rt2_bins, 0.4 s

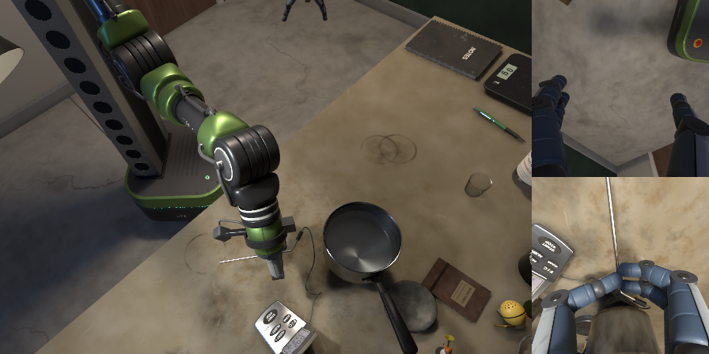R 507 -760 964, 11 5 -99, -12 99 4, 0, tips 0 -6 129, 12 6 131, -12 6 131. L 600 220 784, 0 0 -100, -100 0 0, 126, tips 0 75 145, 12 -74 147, -12 -74 147. Camera 542 -1003 1602, -8 54 -84, 100 1 -8

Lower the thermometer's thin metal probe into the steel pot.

0 134 115 155 160 87 73 255 128 128 128 128 128 128 128 128 128 128 128 128 128 128 128 0 128 128 128 128 128 128 128 128 128
